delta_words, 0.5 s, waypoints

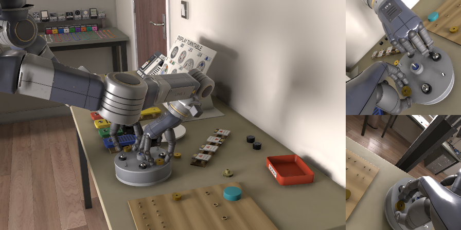R -49 531 1025, -1 100 0, -99 -1 -17, 27, tips 15 26 124, 24 68 126, 6 68 125, -10 41 65, -21 40 59. L -149 530 1108, 1 100 -1, -99 0 -17, 28, tips 15 -26 124, 24 -68 125, 6 -68 125, -10 -40 66, -21 -40 59. Base. Camera 596, -1 36 93, 100 2 0

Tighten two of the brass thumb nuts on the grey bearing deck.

R right 1 ccw 3 open 1t500500500i500500500m500500500r500499501l500500501 L left 1 down 2 away 1 tipaway 1 ccw 3 close 1t500500500i500501500m500501500r500500500l500500501 B500500500
